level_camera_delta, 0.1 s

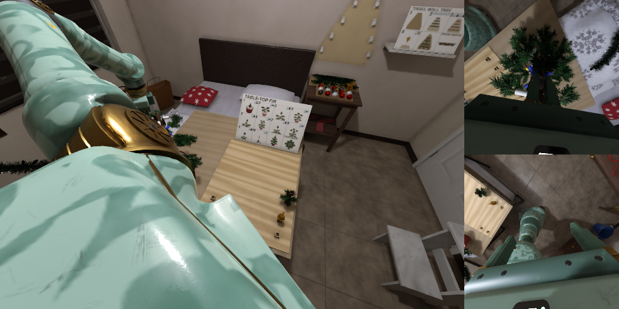R 398 169 -96, 0 100 0, 56 0 -83, 110. L -350 441 579, -5 100 -1, -42 -1 91, 10. Base. Head 56 49. Camera 819, 0 75 66, 100 0 0

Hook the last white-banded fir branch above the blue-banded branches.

R500500500 L500501500500500500490
